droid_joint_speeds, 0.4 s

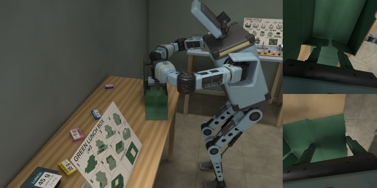R joints 96 44 -80 95 77 -86 49, 524 -239 13, 0 4 -100, 2 -100 -4, 92. L joints 113 28 -91 95 87 -87 -22, 519 111 90, 1 0 -100, -100 -2 -1, 49. Torso joints 414. Base. Camera 549 1523 904, 4 -87 -50, -100 -4 -2

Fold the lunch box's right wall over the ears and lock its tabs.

[0.03, 0.00, 0.03, 0.03, 0.03, -0.05, 0.02, 0.18, 0.00, 0.00, 0.00, 0.00, 0.00, 0.00, 0.00, 0.54, 0.000, 0.000, 0.000, 0.000]
